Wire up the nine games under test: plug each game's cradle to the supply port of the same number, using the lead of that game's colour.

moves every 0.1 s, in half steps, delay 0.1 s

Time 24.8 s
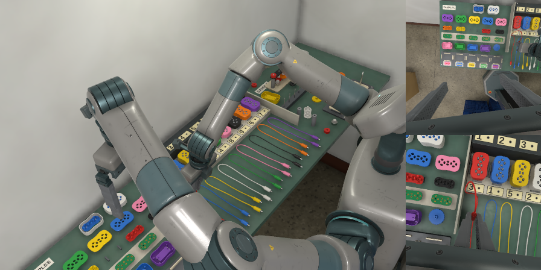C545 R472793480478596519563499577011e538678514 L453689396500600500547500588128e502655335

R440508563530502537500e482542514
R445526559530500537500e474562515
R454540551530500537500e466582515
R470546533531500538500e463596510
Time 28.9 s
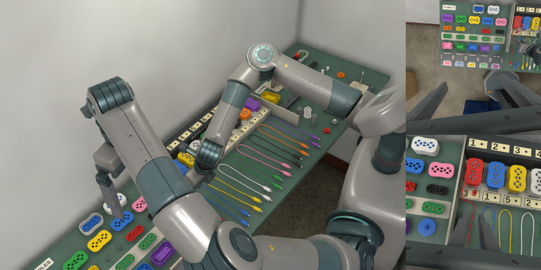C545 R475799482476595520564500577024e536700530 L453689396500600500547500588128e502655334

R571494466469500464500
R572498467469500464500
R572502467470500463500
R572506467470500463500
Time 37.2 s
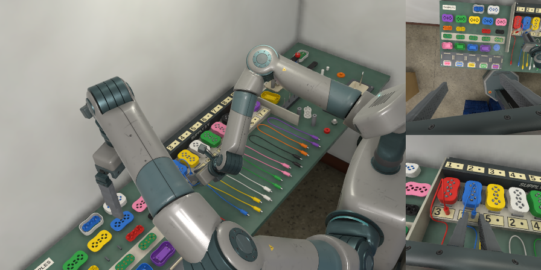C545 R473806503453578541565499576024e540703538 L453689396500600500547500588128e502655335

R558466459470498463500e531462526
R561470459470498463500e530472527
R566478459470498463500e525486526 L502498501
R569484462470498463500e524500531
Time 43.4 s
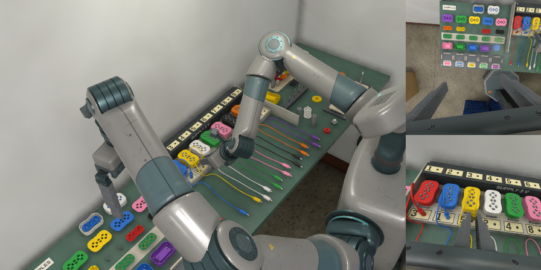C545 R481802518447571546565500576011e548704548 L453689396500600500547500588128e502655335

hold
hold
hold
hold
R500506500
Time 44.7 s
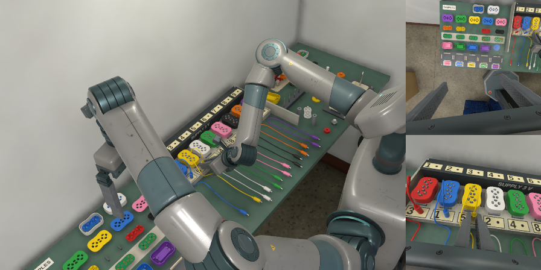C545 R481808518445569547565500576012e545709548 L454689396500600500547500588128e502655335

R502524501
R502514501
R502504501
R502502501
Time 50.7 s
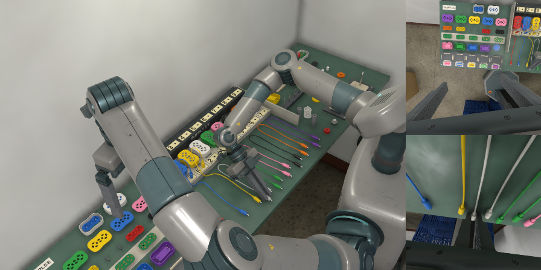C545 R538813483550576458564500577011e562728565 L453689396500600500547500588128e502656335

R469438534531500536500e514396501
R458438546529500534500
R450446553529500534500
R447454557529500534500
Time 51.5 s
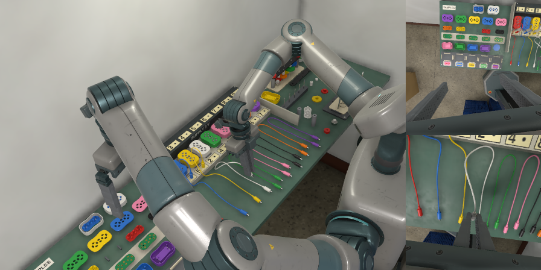C545 R521797501511599491565499576011e568700565 L453689396500600500547500588128e502655335

R440478563531500536500e508456489
R441482565531500536500
R439484564531500536500
R439488564530500537500
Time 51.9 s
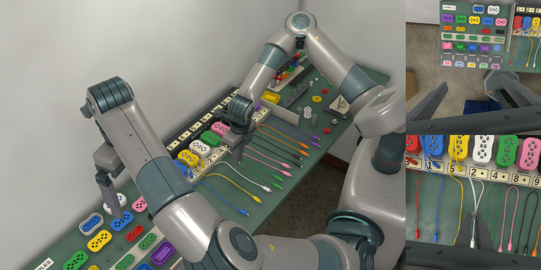C545 R510794512490599510565499576011e570693564 L453689396500600500547500588128e502656335

R439492564530500537500
R439500564531500536500
R439510564531500536500
R445528559532500537500e472530494
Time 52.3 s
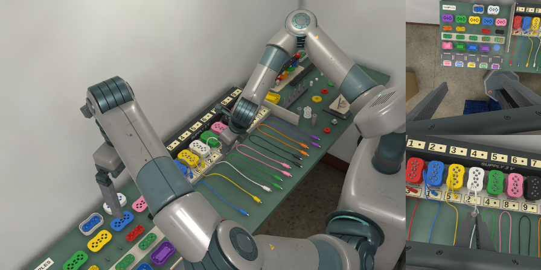C545 R499794524469591527565499576011e569693563 L453689396500600500547500588128e502656335

R454542551532500537500e465554496
R472546531531498536500e465586504
R486540515529500534500e465598506
R498526503519500524500e476572505
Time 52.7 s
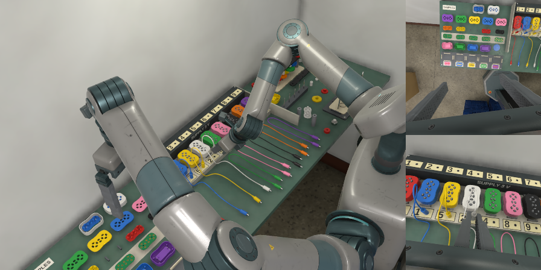C545 R493801531451576543565499576011e563705563 L453689396500600500547500588128e502656335

R500512500509500514500e486536499
hold
hold
hold
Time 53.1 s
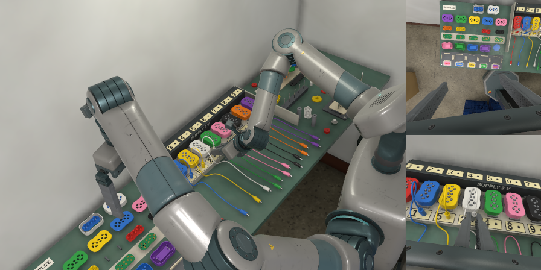C545 R492803530446571546565500576011e562710563 L453689396500600500547500588128e502655335

R503506502
R502514504
R500518503
R500518503
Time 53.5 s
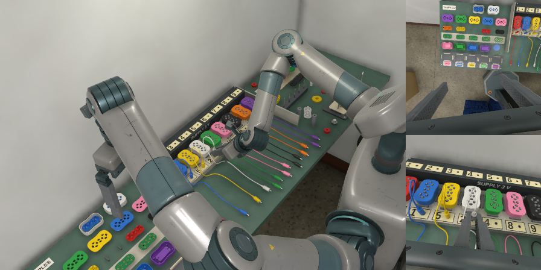C545 R492805531447571546565500576011e561711563 L453689396500600500547500588128e502655335

R500520500
R503524500
R502530501
R502536501
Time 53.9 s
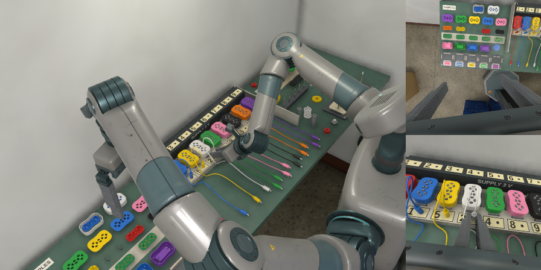C545 R492807531445570547565500576011e560714563 L454689396500600500547500588128e502655335

R502534501
R503526502
R503514502
R503502502
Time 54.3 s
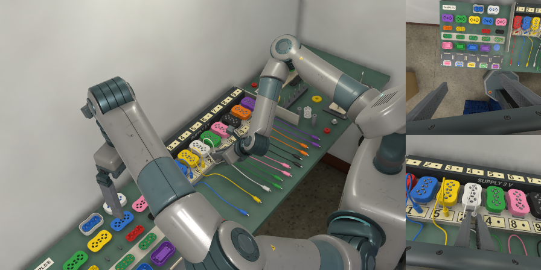C545 R492808531445569547565500576011e560715563 L454689396500600500547500588128e502656335

R504500501
hold
hold
hold
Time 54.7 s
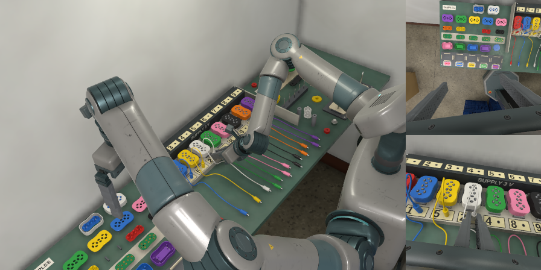C545 R492808531446570546565500576011e560714563 L453689396500600500547500588128e502656335

hold
R503500500500500500513
hold
hold
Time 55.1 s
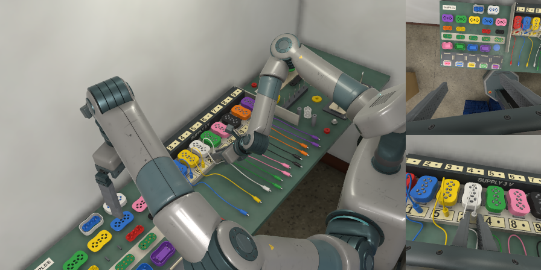C545 R492808531446570546565500576024e560715563 L453689396500600500547500588128e502655335

hold
R503496500498500496500
R513486492490500487500
R526474482480500477500
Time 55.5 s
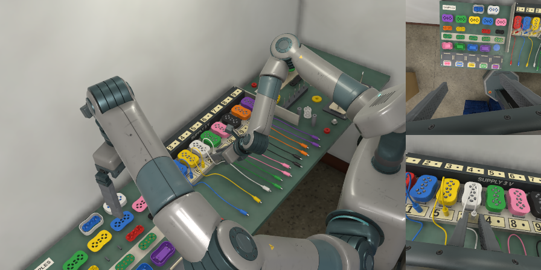C545 R493808531448573545565499576024e561713564 L453689396500600500547500588128e502655335

R540464470473500470500
R550462463469500464500
R557466458469500464500e534446508
R561472459468502463500e533456510
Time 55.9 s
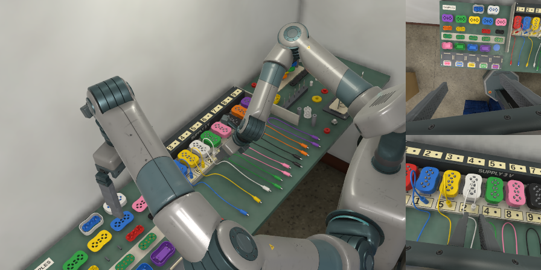C545 R500802525464588531565499576024e567703566 L453689396500600500547500588128e502656335

R564478458469502464500e528470509
R567482461469500464500e531484516
R569490462469500464500e528496516
R570494463468500463500e526508519
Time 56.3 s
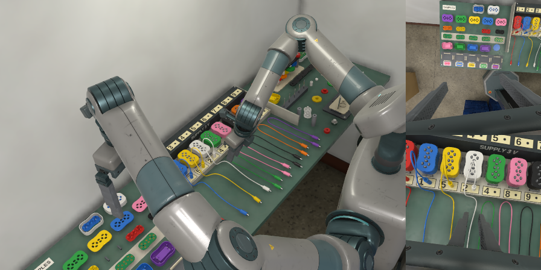C545 R512799518484598514565500576024e573699568 L453689396500600500547500588128e502656335

R571498466468500463500e523518520
R572502467469500464500e520524520
R574508468469502464500e517530518
R572512467469502464500e512538517
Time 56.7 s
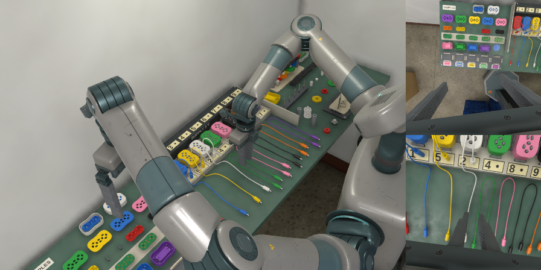C545 R524799512506600495565500576024e577702571 L453689396500600500547500588128e502655335

R571518469469500464500e510546517
R567522471469500464500e505554516
R560528473469500464500e499556512
R548528476471500466500
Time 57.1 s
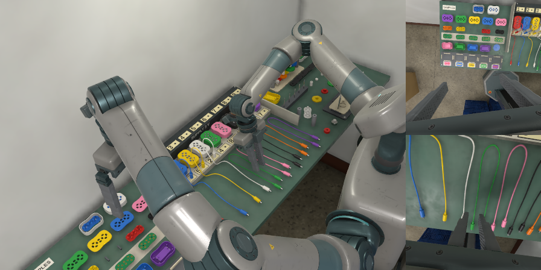C545 R536803506527593477565500576024e578710574 L453689396500600500547500588128e502656335

R529520484480500477500
R514508491
R505500496497500498500
hold
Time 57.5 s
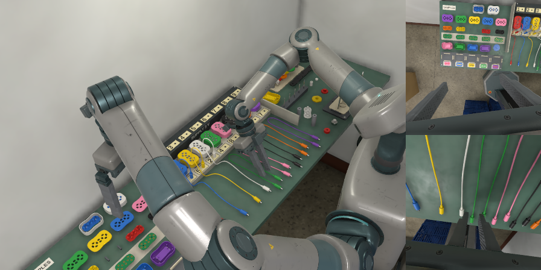C545 R539806504536588468565500576024e578716574 L453689396500600500547500588128e502656335

hold
R522510484490500487500
R542520467481500476500
R552532457472500467500
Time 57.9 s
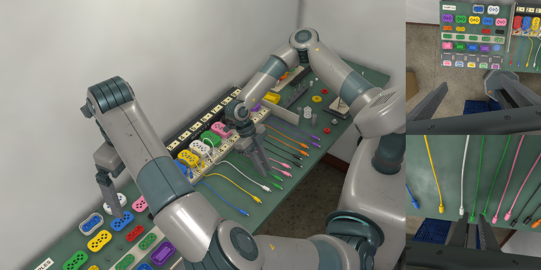C545 R541807503540585466565500576024e577716574 L453689396500600500547500588128e502656335

R548534459472500467500
R537534468480500477500
R526530479
R516522489e491512496
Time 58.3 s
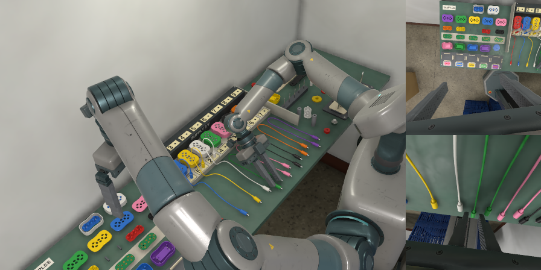C545 R549813496554571454565500576024e575730574 L453689396500600500547500588128e502656335

R508514496e497506498
Re494500498
hold
hold
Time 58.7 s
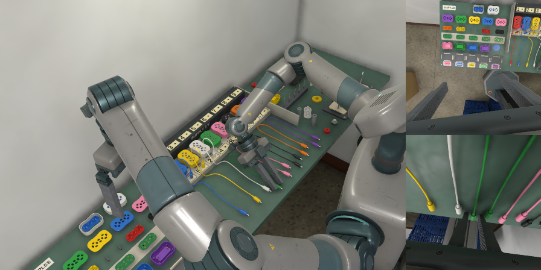C545 R550815496554570454565500576024e574730574 L453689396500600500547500588128e502656335

R501502498502500501476
hold
hold
hold
hold
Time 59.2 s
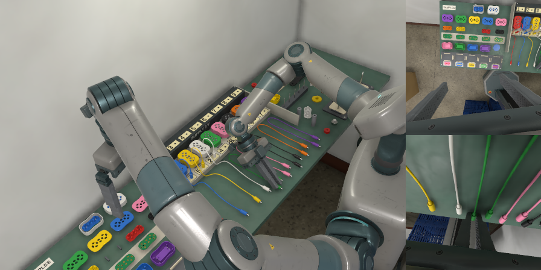C545 R550815495554571454565500576011e574730573 L453689396500600500547500588128e502656335

hold
R499486504510500513500
R493470510521500526500
R480448523528500533500
R469438534529500534500
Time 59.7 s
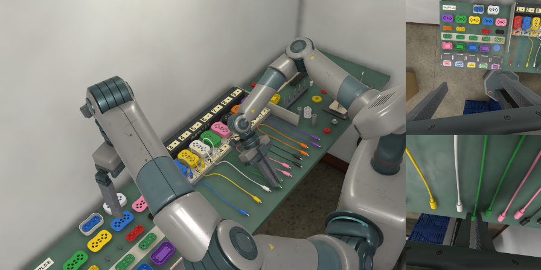C545 R548811497545581461565500576011e577722575 L453689396500600500547500588128e502656335

R456438545529500534500e524414501
R450446553529498534500e522418497
R447454557531498536500e522430497
R445462559531498536500e522442497
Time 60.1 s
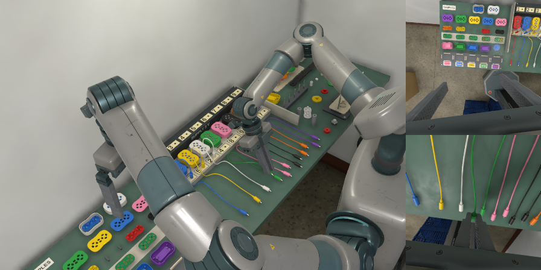C545 R540801506526594477565500576011e581708575 L453689396500600500547500588128e502656335

R443466559530498537500e522450497
R441470561530498537500
R440474563530500537500
R442478564531500536500
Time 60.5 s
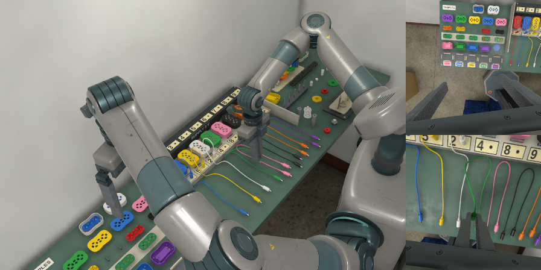C545 R529796517505600495564501577011e585700574 L453689396500600500547500588128e502656335

R441482565531500536500
R439486564531498536500
R439490564530498537500e506492499
R439494564530498537500
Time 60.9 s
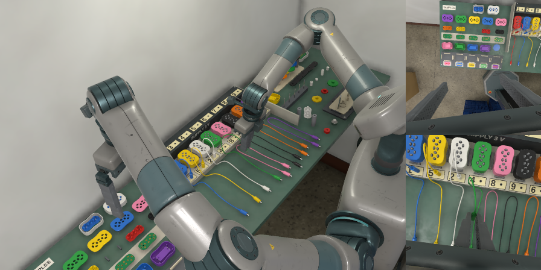C545 R518793528483598513564501577011e587697574 L453689396500600500547500588128e502656335

R439500564530498537500
R440508563531500536500
R445526559531500536500
R453542549531500536500
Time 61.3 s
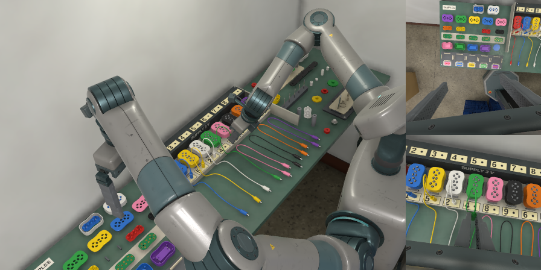C545 R507795540463588530563500578011e587701575 L453689396500600500547500588128e502656335

R469546532530498537500
R486542515528498536500e479596512
R498524503520498527500e487580508
Re496552505
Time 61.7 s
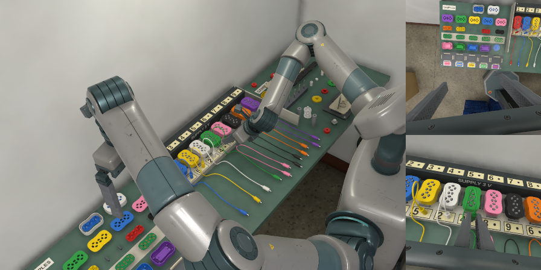C545 R503803544446573543562500578011e583715577 L453689396500600500547500588128e502656335

R501500498
hold
hold
R500506500 Le494492498
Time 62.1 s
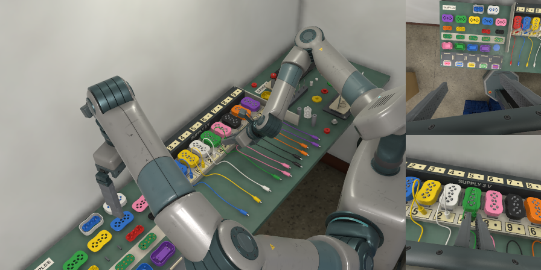C545 R503803544444571544562500578011e583717577 L453689396500600500547500588128e502657335

R499514502
R499518502
R501520498
R501520498
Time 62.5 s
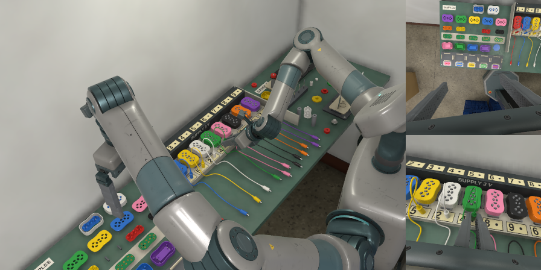C545 R503805544445571544562500578011e582718577 L453689396500600500547500588128e502655334

R502522501
R502528501
R502532501
R502528501
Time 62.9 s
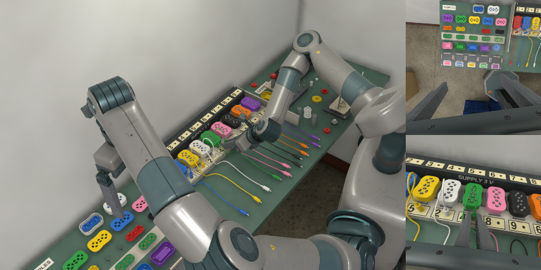C545 R503808544444570544562500578012e582721577 L454689396500600500547500588128e502655335

R502524501
R502514501
R502504501
R502500501
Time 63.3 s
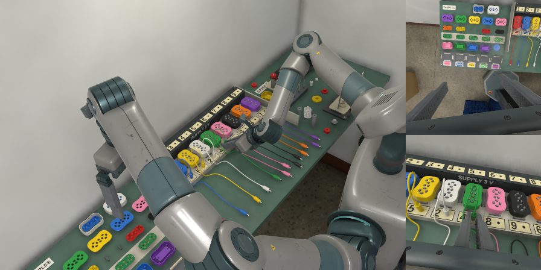C545 R503808544443569545562500578011e581722577 L453689396500600500547500588128e502656335

hold
hold
hold
hold
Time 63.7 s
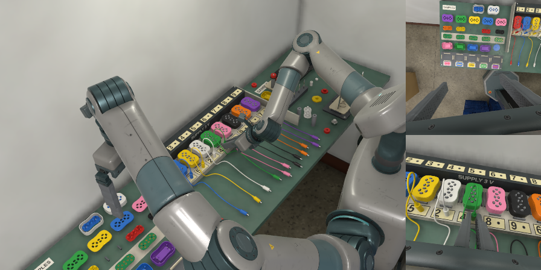C545 R503808544444571544562500578011e582721577 L453689396500600500547500588128e502655335

R502500501500500500513
hold
R504498498500500497500
R514486491490500487500
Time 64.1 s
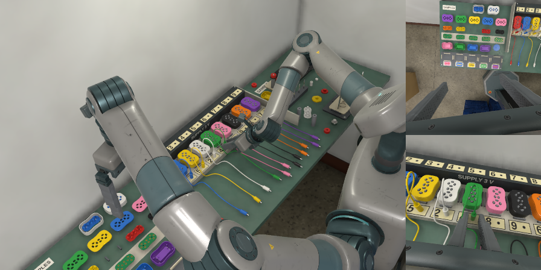C545 R503808544445571544562500578024e582721577 L453689396500600500547500588128e502655335

R526474479481500476500
R539464472474500468500
R549462465472500464500e522428497
R556466462470500463500
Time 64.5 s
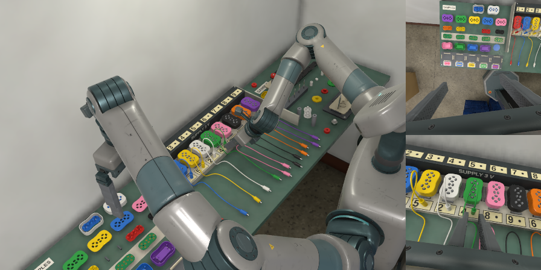C545 R509803540458584534562500578024e585711577 L453689396500600500547500588128e502655335

R560472460472500461500
R563478460472498461500
R566482459470498463500
R568488463469498462500
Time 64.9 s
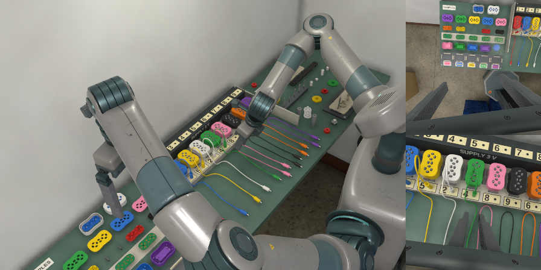C545 R519799533478596518561499579024e589703577 L453689396500600500547500588128e502656335

R569494465469500462500
R571498466470500463500e510500503
R571502466470500463500
R571508469470500463500
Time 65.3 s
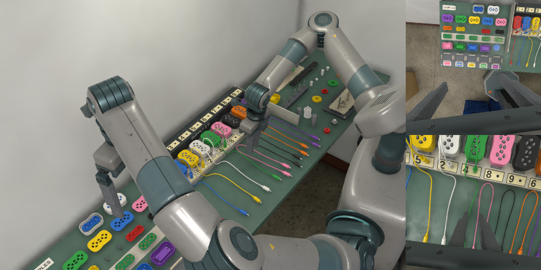C545 R530799527498600502561500579024e592703578 L453689396500600500547500588128e502656335

R568512469470500463500
R567518471472498461500
R564522471473498462500
R558528473473498462500
